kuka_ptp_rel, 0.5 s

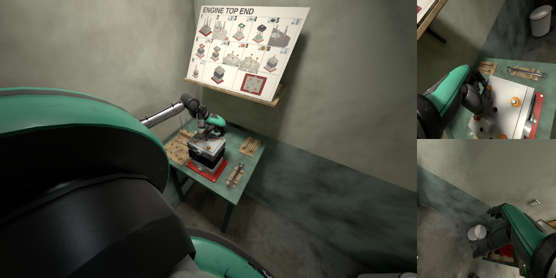R joints 18 73 28 112 78 -103 14, 376 -439 494, 0 0 -100, 100 0 0, 96, tips 15 -12 123, 21 106 124, 4 106 125, -13 107 122, -28 104 102. L joints -8 56 7 112 68 -64 -18, 421 343 185, 0 1 -100, -86 51 0, 1, tips 19 -35 106, 18 -58 108, 7 -44 64, -10 -41 57, -22 -41 52. Torso joints 405. Base. Head 43 45. Camera 62 56 640, 51 48 -71, 68 -73 -1

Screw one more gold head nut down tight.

R: PTP_REL {A1 -0.11, A2 -0.21, A3 0.28, A4 -0.06, A5 -0.11, A6 -0.15, A7 -0.20}
L: PTP_REL {A1 7.59, A2 0.92, A3 -5.22, A4 -7.07, A5 11.66, A6 -5.16, A7 -20.07}
L: GRIP(0.0)
L: SET_thumb({thumb_x -0.9, thumb_y -0.1, thumb_z -0.4})
L: SET_ring({ring_x -0.9, ring_y -1.5, ring_z -1.2})
